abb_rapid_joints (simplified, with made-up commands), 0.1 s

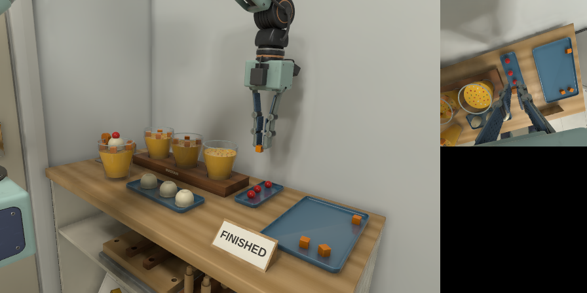R joints 1 38 -17 81 12 62 -18, 589 -122 152, 1 0 -100, -4 -100 0, 15. Torso joints 409. Base. Camera -2 -445 298, 77 59 -25, 62 -78 6
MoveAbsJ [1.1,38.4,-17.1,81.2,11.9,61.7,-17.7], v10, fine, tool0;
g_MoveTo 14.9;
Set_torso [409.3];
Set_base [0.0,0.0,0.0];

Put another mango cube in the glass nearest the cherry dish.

MoveAbsJ [-3.1,36.9,-19.0,82.9,12.9,62.4,-6.2], v200, fine, tool0;
g_MoveTo 13.0;
